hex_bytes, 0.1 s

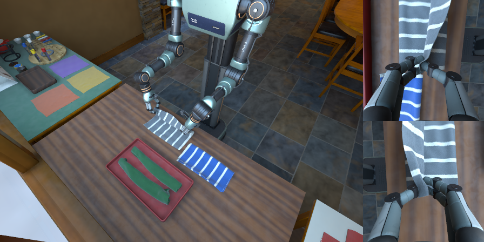R -165 876 773, 29 91 -30, -62 -7 -78, 0, tips 0 -6 143, 12 7 144, -12 8 145. L 23 853 605, -31 94 17, 62 7 78, 0, tips 0 4 142, 12 -6 145, -12 -4 144. Base. Camera 1724, 0 78 62, 100 0 0

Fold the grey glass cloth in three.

7F982D82086A7D4829FFF8008008008008008008008008007F17C08327997FA7E2FFF800800800800800800800800800800800800
